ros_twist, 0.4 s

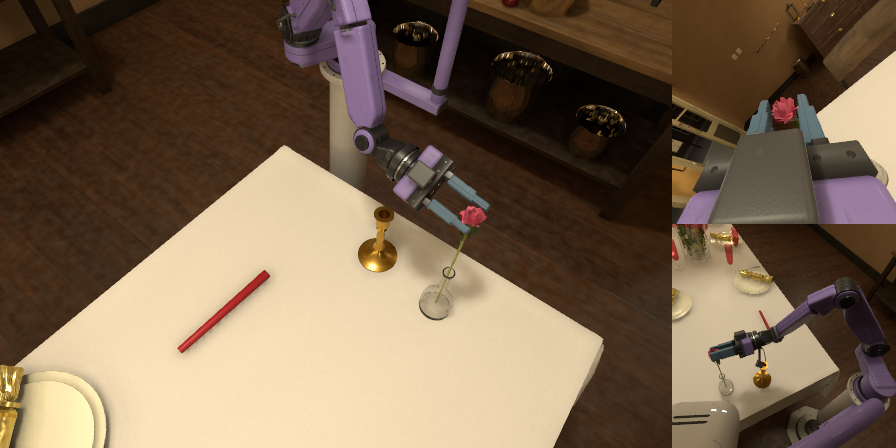R 331 483 331, 10 99 -10, 82 -14 -56, 36. Camera 799 574 900, -46 -36 -81, -62 78 1

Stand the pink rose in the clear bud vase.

twist: {linear: {x: 0.000, y: 0.000, z: -0.002}, angular: {x: 0.00, y: 0.00, z: 0.00}}
gripper: {position: 0.061}
